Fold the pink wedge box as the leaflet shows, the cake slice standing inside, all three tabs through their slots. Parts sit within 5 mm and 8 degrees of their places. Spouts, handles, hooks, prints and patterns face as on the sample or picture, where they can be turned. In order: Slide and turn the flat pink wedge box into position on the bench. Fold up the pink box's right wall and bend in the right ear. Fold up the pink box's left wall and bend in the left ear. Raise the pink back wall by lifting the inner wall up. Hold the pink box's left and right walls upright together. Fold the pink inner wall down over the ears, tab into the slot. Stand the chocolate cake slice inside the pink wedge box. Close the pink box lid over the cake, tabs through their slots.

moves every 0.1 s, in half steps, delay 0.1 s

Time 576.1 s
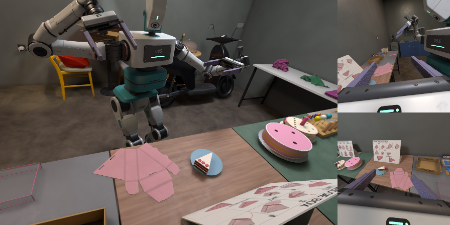C534 R461546412560552440421526444128e365560447 L571564468416509446446500584128e594598558

hold
B500500497
B501500490
B502500480
B503500470
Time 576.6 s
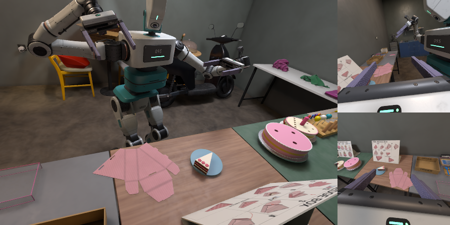C534 R458546412558552438419526447128e362560450 L569564464415509449449500586128e596598554

L499500499 B503500460
R497500500 B504500452
L499500499 B505500444
B505499438
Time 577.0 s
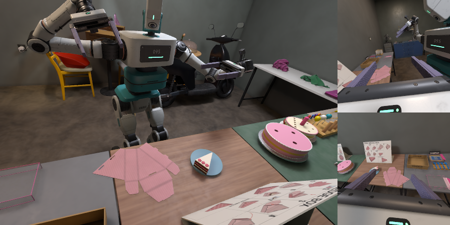C534 R441546414548552430413526459128e353560466 L560564449408509462462500592128e599598534

B505499432
B506500428
B506500424
R500500500 L500500500 B507500423
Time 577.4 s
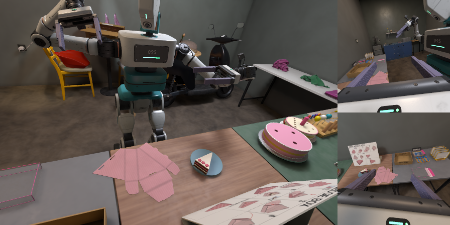C534 R418546421532552421406526479128e343560491 L541565429402509483483500599128e598598504

B507499422
L499500499500500500500 B506499423
B506499425
B506500429
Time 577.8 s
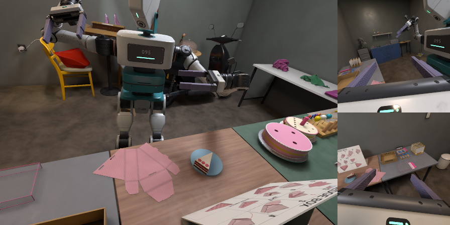C534 R397546433514552416403526499128e339560514 L519565415400509505505500600128e592598479

B506500433
B505500439
B504500446
L501500501 B504500454
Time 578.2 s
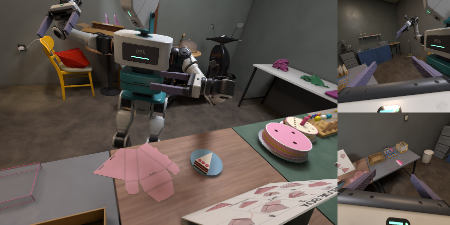C534 R380546447497552415405526519128e340560540 L496565405403509524525500597128e579598453

R501500499 L503500500 B503500462
B502500471
B502500481
R503500500 L501500501 B501500491
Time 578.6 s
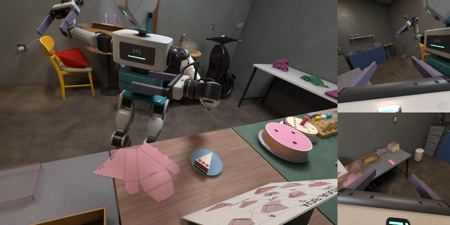C534 R372546457488552416408526530128e343560556 L483564402407509535535500594128e569598438

L503500500 B502500502
B504500514
B509500525
R500500497 L501502499 B513500535
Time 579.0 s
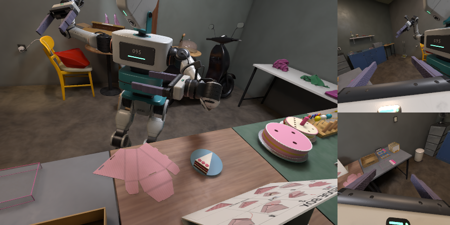C534 R374546453490552415407526527128e342560553 L485564402406509533533500594128e570598438

B517501545
R500500497 L501500499 B520501555
R503500497 L503500500 B523501563
B525501568
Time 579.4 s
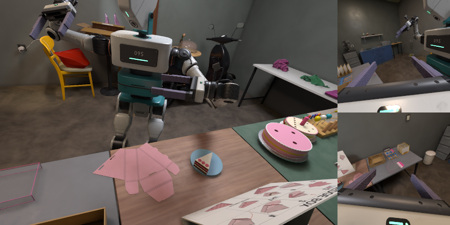C534 R386546427505552415404526510128e337560517 L505564396402509515516500599128e583598448

B526502572
L501500499500498500500 B527502575
B528502576
B527502575
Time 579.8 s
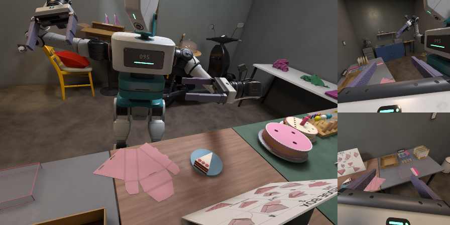C534 R409546397524553418404526488128e340560473 L532564394401509491491500600128e596598464

B526502572
L500500503 B524502567
B522501560
L499500501500502500500 B519501553
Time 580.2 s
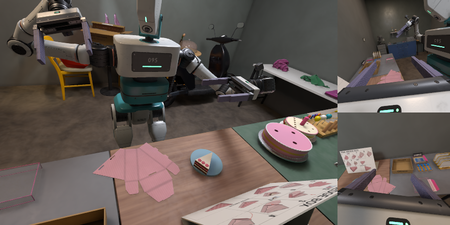C534 R432546377539553424408526470128e349560444 L554565398404509473473500596128e602598476

L497498500 B516501544
R499500501 B512500534
B508500523
L497500500 B504500511
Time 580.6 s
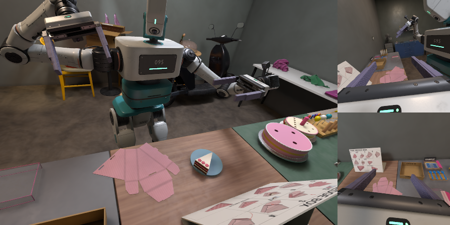C534 R450546366549553430413526459128e361560417 L568564403408509461461500592128e606598488

R497498503 L499500499
hold
hold
hold
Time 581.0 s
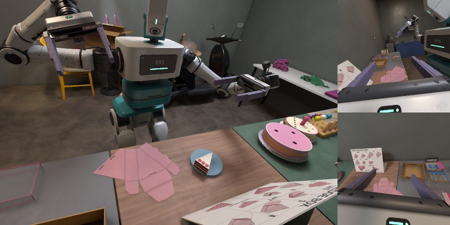C534 R450546367549552430413526458128e361560417 L568564403408509461461500592128e607598488

R500502500500500500460 L499502499
R503512500506502500460 L489512494507498496500
R507526499513506498460 L477524489513496493500
R510544496521510496460 L472528486515494490500
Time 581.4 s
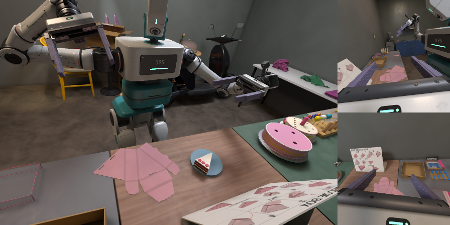C534 R451548366548554431412527460116e361560417 L567566402409512460460498592128e607598489

R513558496527514496460 L466532483517492489500
R514564494530518496468 L457540481520490486500
R514566494531518497500 L449552475525488483500
R514566497531518497500 L443554472527486481500
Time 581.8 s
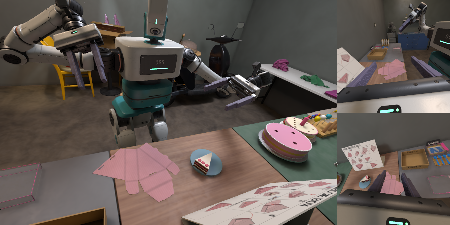C534 R454562365542568440410538480056e363558412 L556576397415530457452488587128e607597489

R513566496530520498500 L443554472525484483500
R511566497530522498500 L445556474525480483500
R511566497528522500500 L445554474525480483500
R508568497528522500500 L443554472522480483500
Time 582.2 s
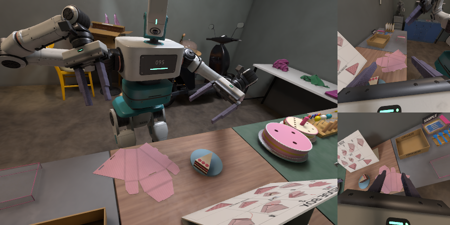C534 R457575364535579450409541501056e367558404 L545587392425548454440480577128e608594487

R507568496527522501500 L443556472521478484500
R506566497525524503500 L442554474521476484500
R507566499525524503500 L443554472520474483500
R504568499525524503500 L443556472520472483500
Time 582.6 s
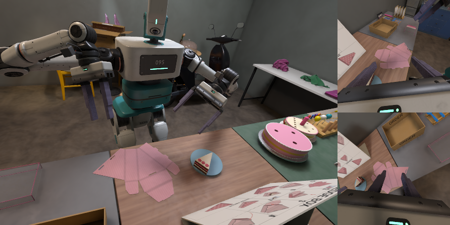C534 R459592364525590464412537529056e374564393 L530601385443566451423477559128e605591474

R503568500524526504500 L443556472518472484500
R503566500525526505500 L443554472515472484500
R504566499524526507500e524522473 L445556474513472484500
R504568499521526507500e525524477 L445556474511470483500
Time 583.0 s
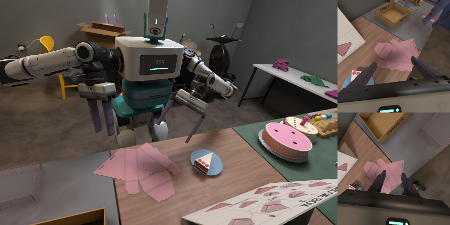C534 R459608363515596478419525552056e379569387 L517614379463578450410482539128e596589457

R504566499521526507500 L443554472511468483500
R503568500521526510500 L442554471510468484500
R503566500520526511500 L446554472507470484500
R504564499518526510500 L455546478504476487500
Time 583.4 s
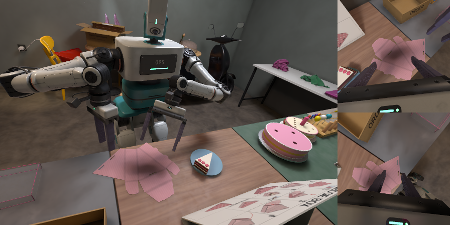C534 R460621363507599490428512569056e384575383 L506625373483585450402491518128e583589444

R501558499516524510500 L463534483501480490500
R503544500511518508500 L469530486500482492500
R503526500507512504500 L472526489501486493500
R500512500 L482516493501492496500
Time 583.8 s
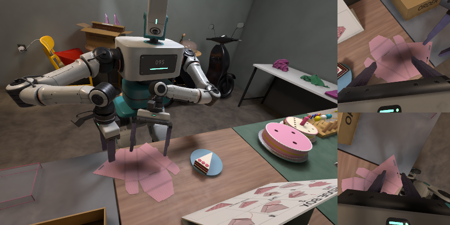C534 R461633363499600502441498581056e390582379 L497633369499587450400499501128e564590435

hold
hold
hold
L504514493
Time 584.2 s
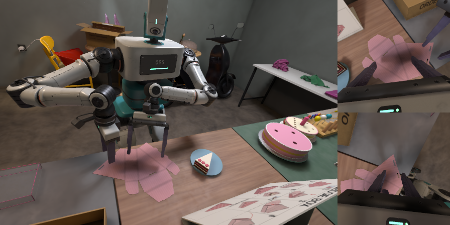C534 R461633363499600502441498581056e390582380 L497634369500587450400500500128e563590434

L507528484
L510536482
L511540483
L507536490
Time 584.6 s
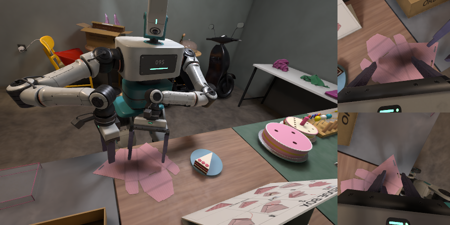C534 R461633363499600502441498581056e390582380 L498640366500587450400500500128e563592435

L501528496
L500516500
L500510500500502500500
L503510500503510500500
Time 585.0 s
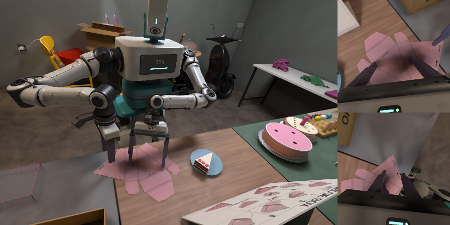C534 R461633363499600501441498581056e390582380 L499644365500586449400500500128e563594436

L506510500503522500500
L508510500503530500500
R501500501 L511510503503536500500
R509500511 L511510503500538500500
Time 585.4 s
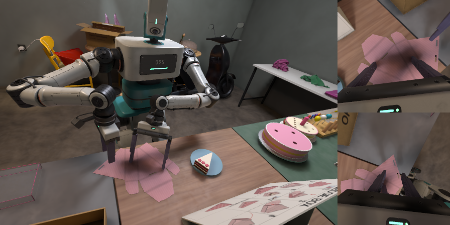C534 R461633363499600501441498581056e390582380 L499644365491587451401500517128e567593437

R517500525 L511508503500538500500
R529500548 L511510503501538499500
R539500563e532510481 L511510503501536499500
R542500569e539504477 L513510504501536499500
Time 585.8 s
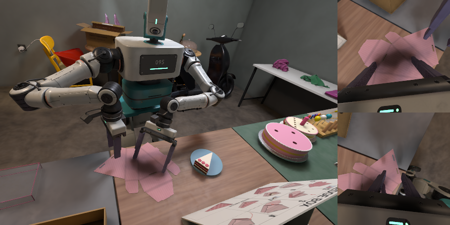C534 R467633373499600501441499581056e395584377 L501644365477586455412500547128e576591441

R539500563e542500477 L516508504501538499500
R529502548e535496481 L517510506501538499500
R517500528e523494489 L516508507501538499500
R507500513 L517508508501538499500
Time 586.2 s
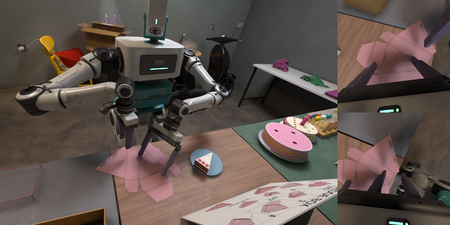C534 R473633384499600501441499581056e401584373 L503644366466586462425500567128e580590443

R503500503 L518508507501536499500
L518508507500536500500
L518508507500534500500
L514508508501524499500
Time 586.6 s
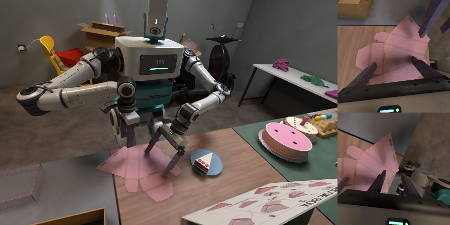C534 R474633385499600501441498581056e402584373 L507644367457586473446500584128e582589444

L510510507501516499500
L507510504
hold
hold
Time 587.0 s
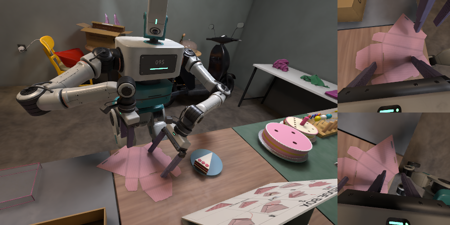C534 R473633385499600502441498581056e402584373 L508644368454586477455500589128e583589445

R508502491499492501540 L506490503501502499460
R515504484497486500540 L510472507501504499460
R520504480494482497540 L526458520500516500460
R522504477494478497540 L548460536500528503500
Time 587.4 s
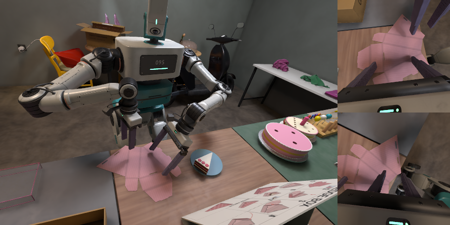C534 R476634382500600499434500575073e404584372 L511639370454586480460500591128e585587446

R529504470494472497540 L563468545500534506500
R534506466491468497534 L565474548500536506460
R534506463490466496500 L563474548500536508460
R535506464491466497500 L558476543499534510460
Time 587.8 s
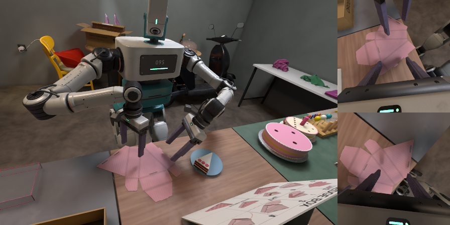C534 R482635375502600495420505560098e408585370 L524633379447584491482500598088e592586451

R535506464490468499500 L544484532499524507460
R535506464490468499500 L527492521500516503460
R534506463489466500500 L511496508501508501460
R534506463489466500500 L503498500500502500461
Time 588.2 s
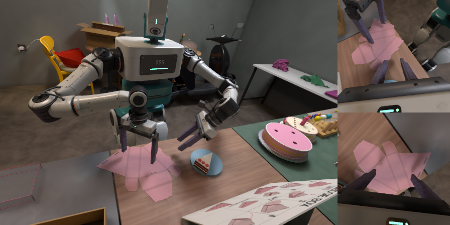C534 R490636367505599489408509537128e413586369 L532630385442582499498500600040e596585456

R535506464489466500500 L500500500
R534508466489468500500
R535506464489468500500
R535506464489466500500
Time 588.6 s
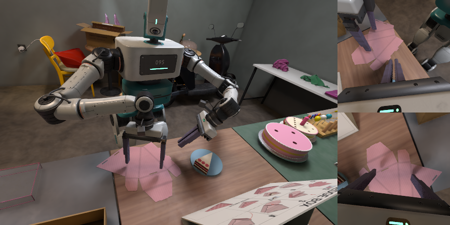C534 R498638358508598481401510508128e419586367 L533630385442582499499500600008e596585456

R535506464487468502500
R534506463487468504500
R534506463487468504500
R534506466489468503500
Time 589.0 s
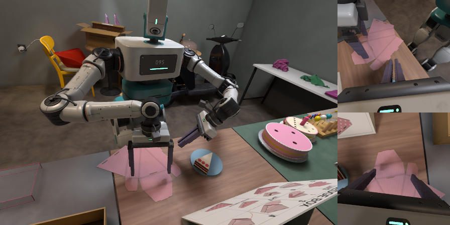C534 R506639350511596475402506482128e425585366 L533630385442582499499500600008e596585456

R532506467489470503500
R531506469489472503500
R524510476489478503500
R517516486492484503500
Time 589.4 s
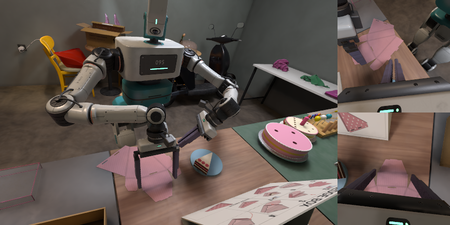C534 R512641344514595471407502463128e428585365 L533630385442582499499500600008e596585456

R507520496
R500520500500498500500
R499512501
hold
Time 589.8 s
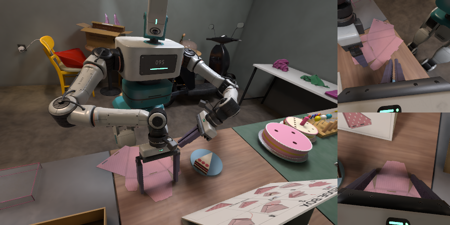C534 R513645342514594469409500458128e429586366 L532630385442582499499500600008e596585456

hold
R499500501499500499491
hold
R500502500
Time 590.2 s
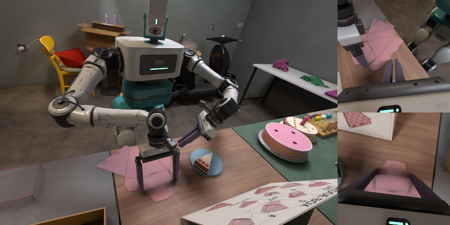C534 R513645343515594469409500458128e428587366 L532630385442582499499500600008e596585456

hold
hold
hold
hold
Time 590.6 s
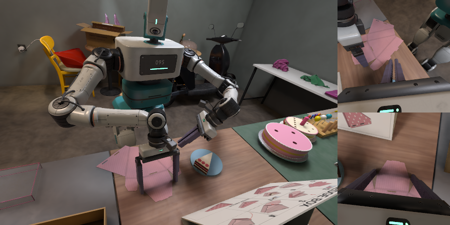C534 R513645343515594469409500458128e429587366 L532630385442582499499500600008e596585456

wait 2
R500498500
R499496499500502500500
R493496496501510501500
R486498492501522501500
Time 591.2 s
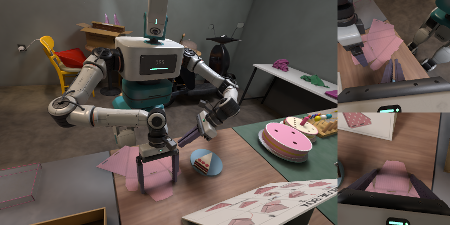C534 R513645342514594469409500459123e429586366 L532630385442582499499500600008e596585456

R480500489500530500500
R477502489500534500500
R476502490500536500500e504496499
R479500493500536500500
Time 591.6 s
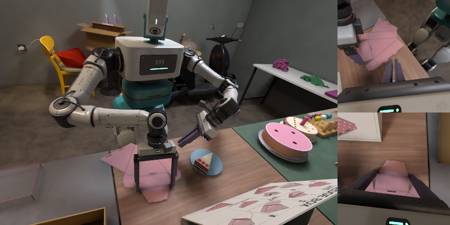C534 R508645340506594467402500482123e430587366 L532630385442582499499500600008e596585456

R477498495500536500500
R476500499500536500500
R477500503499536501500
R480500506499536501500
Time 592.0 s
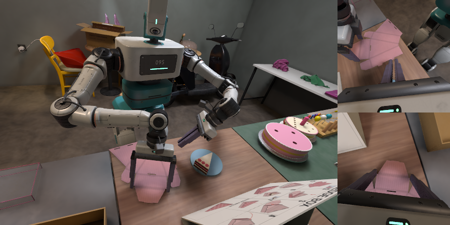C534 R504645339498594466400500506123e430587366 L533630385442582499499500600008e596585456

R482500507500536500500
R486500506500528500500
hold
hold
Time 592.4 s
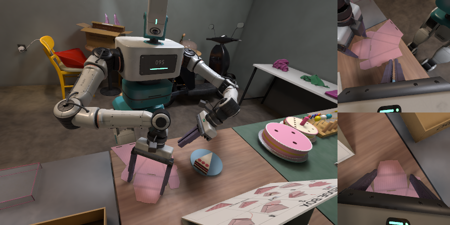C534 R500645341489594467405500532119e432588366 L532630385442582499499500600008e596585456

R503492500500496500509
R506486500500490500500
R510490499500478500500
R514500500500470500500
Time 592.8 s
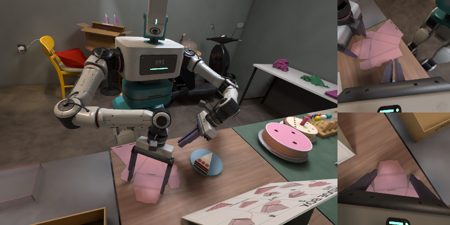C534 R501643341491594467404500527119e432587366 L533630385442582499499500600008e596585456

R513504501500472500500
R511506500500478500500
R506512503
R501516504
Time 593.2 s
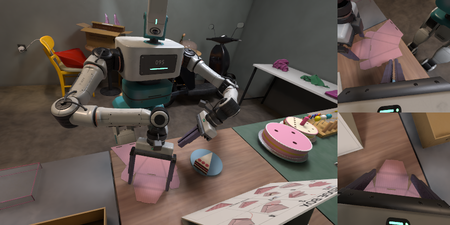C534 R504644341497594466400500508128e431587366 L532630385442582499499500600008e596585456

R500510503500500500500
R501502501
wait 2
R500502500500500500490
hold
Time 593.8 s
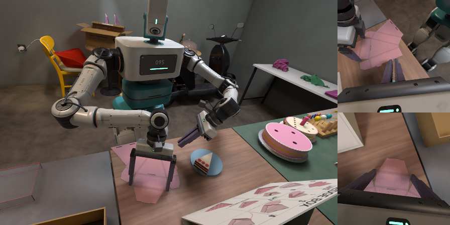C534 R504645341497594465400500508128e431588366 L532630385442582499499500600008e596585456

hold
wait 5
R500500500
R500498500
R494498500501508499500
